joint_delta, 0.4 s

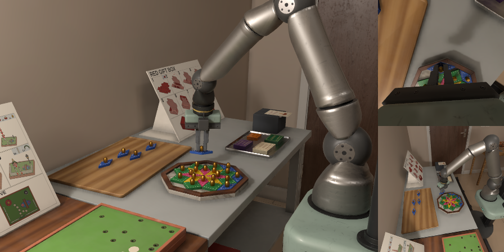R joints -2 20 -11 116 -4 39 53, 494 -85 74, 8 -12 -99, -86 -52 -1, 12. Torso joints 409. Camera -93 1085 526, 46 -84 -28, -88 -48 1

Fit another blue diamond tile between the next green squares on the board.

R473492477540496482589488
